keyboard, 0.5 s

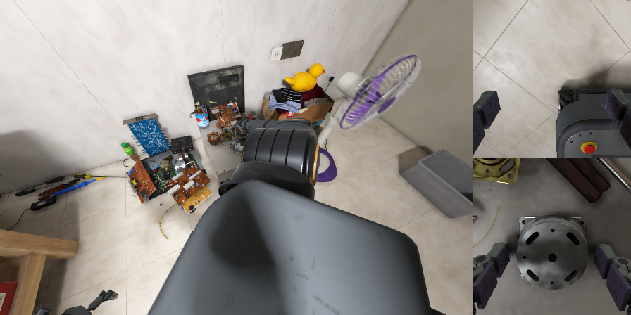R 24 771 622, -5 98 21, 97 0 22, 90. L -426 695 -129, 0 100 0, 39 0 92, 106. Camera 788, 0 82 57, 100 0 0

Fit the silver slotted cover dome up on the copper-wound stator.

R> s1 x39
